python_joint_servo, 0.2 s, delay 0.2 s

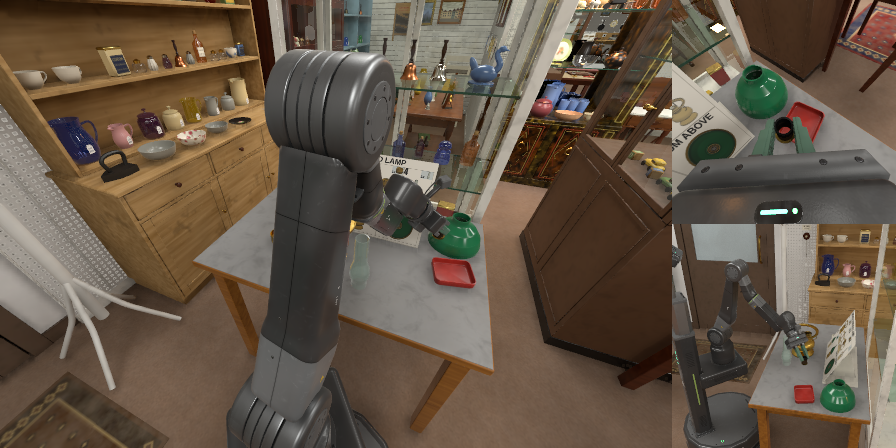R joints 51 28 105 -79 27 -76, 326 -509 186, 3 -74 -68, -100 -4 0, 25. Torso joints 330. Camera -89 -32 643, 73 -28 -62, -36 -93 0
arm.servo_j([0.895, 0.489, 1.834, -1.374, 0.463, -1.329])
arm.gripper.move(0.025)
torso.move(0.330)

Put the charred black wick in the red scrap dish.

arm.servo_j([1.029, 0.646, 1.793, -1.635, 0.443, -1.049])
arm.gripper.move(0.014)
